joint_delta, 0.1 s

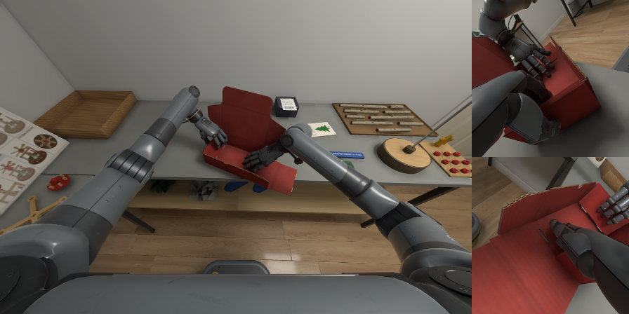R joints 28 43 -36 102 71 -73 -43, 527 -141 784, 0 -12 -99, 11 99 -12, 28, tips 59 103 74, 33 143 96, 6 153 101, -22 144 97. L joints 56 20 -25 49 81 -97 -89, 625 108 830, -3 -8 -100, 38 92 -9, 25, tips 17 -33 122, 26 -72 124, 6 -76 124, -17 -92 121. Torso joints 622. Base. Head 0 52. Camera 122 0 1371, 62 0 -78, 0 -100 0

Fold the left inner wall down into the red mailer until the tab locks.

R527486459460488461500485t500500500i500500500m499474521r500500500 L434527516612495511571483t501495499i500505499m500501500r500501500 T499 B500500500 E500499
